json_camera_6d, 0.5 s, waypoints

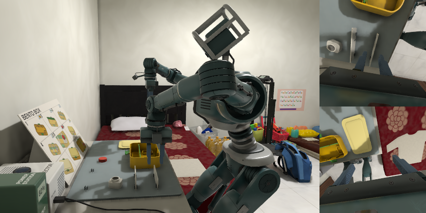R -55 -29 1317, -1 99 16, -12 -16 98, 110. L -17 197 863, -3 99 16, 99 1 13, 34. Base. Camera 422, 1 -99 -16
{"right": {"position": [-0.055, -0.029, 1.317], "rotation": [-0.992, 0.007, -0.125, -0.125, -0.160, 0.979], "gripper": 0.110}, "left": {"position": [-0.017, 0.197, 0.863], "rotation": [-0.127, -0.163, 0.978, 0.991, 0.006, 0.130], "gripper": 0.034}, "base": [0.000, 0.000, 0.000]}

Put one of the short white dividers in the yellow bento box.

{"right": {"position": [-0.055, -0.029, 1.317], "rotation": [-0.992, 0.007, -0.125, -0.125, -0.160, 0.979], "gripper": 0.110}, "left": {"position": [-0.015, 0.239, 0.873], "rotation": [-0.128, -0.163, 0.978, 0.991, 0.005, 0.130], "gripper": 0.020}, "base": [0.000, 0.000, 0.000]}
